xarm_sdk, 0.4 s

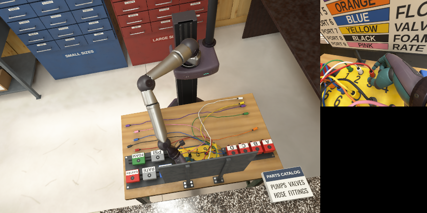R 659 -77 77, -1 70 -71, 100 2 -1, 15, tips 15 26 124, 15 68 125, 6 43 69, -10 41 61, -22 41 55. Base. Camera 1012 -174 1408, -51 -4 -86, 12 99 -12
arm.set_servo_cartesian([658.8, -76.7, 77.4, -179.6, -44.7, 90.6])
arm.set_gripper_position(129)
arm.move_thumb(15.1, 26.1, 124.4)
arm.move_index(14.8, 68.0, 125.5)
arm.move_middle(6.3, 43.2, 68.9)
arm.move_ring(-9.7, 40.5, 60.7)
arm.move_little(-21.7, 40.6, 54.7)
base.move(0.0, 0.0, 0.0)

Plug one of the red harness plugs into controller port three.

arm.set_servo_cartesian([659.6, -86.1, 83.6, -179.6, -44.7, 90.6])
arm.set_gripper_position(104)
arm.move_thumb(14.9, 27.9, 124.6)
arm.move_index(14.8, 66.0, 125.6)
arm.move_middle(6.3, 43.2, 73.9)
arm.move_ring(-9.6, 40.3, 66.2)
arm.move_little(-21.2, 39.6, 59.0)
base.move(-0.1, -0.1, 0.0)
